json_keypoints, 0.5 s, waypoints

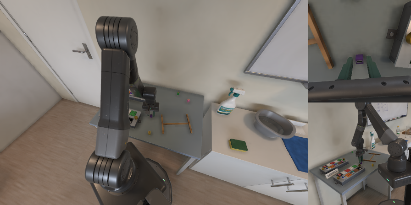R 248 -365 33, 0 1 -100, 76 65 0, 31. Base. Head -43 50. Camera -113 -55 737, 47 -44 -76, -69 -73 0
{"arm": {"points": [248.1, -365.8, 153.2, 228.4, -381.6, 33.1, 267.3, -348.7, 33.2]}, "base": [0.0, 0.0, 0.000], "head": [-0.757, 0.869]}

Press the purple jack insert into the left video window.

{"arm": {"points": [252.0, -361.9, 163.2, 241.9, -370.2, 43.1, 262.1, -351.3, 43.3]}, "base": [-0.1, 0.0, 0.000], "head": [-0.743, 0.867]}
